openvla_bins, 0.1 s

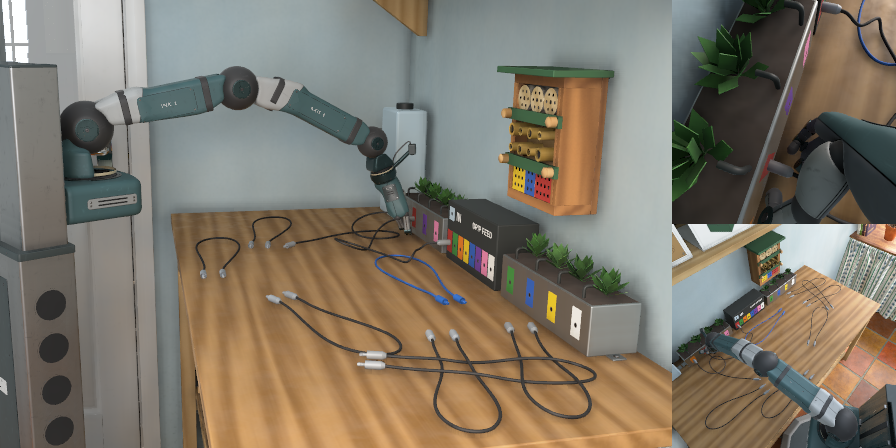R 185 -10 2045, 34 47 81, 10 84 -53, 32, tips 16 15 108, 15 80 109, 6 44 74. Base. Camera 479, 2 -97 -22

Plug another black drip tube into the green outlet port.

128 128 127 128 128 128 86 128 128 128 128 128 128 128 128 128 128 128 128
